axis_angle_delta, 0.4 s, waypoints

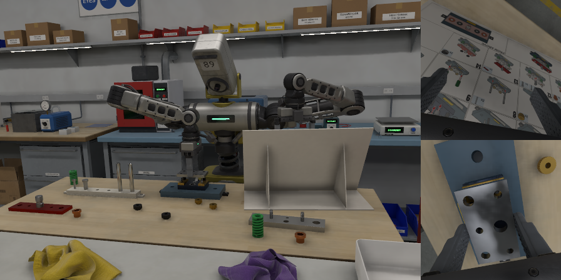R 292 -77 90, 0 0 -100, 100 -2 0, 59. L 270 300 207, 0 0 -100, -33 95 0, 110. Base. Camera 1576 312 467, -95 -23 -19, -23 97 -4

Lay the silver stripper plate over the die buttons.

right position: 0.0 0.0 -0.6; gripper: 4.9
left position: 0.0 0.0 0.0
base: 0.0 0.0 0.0
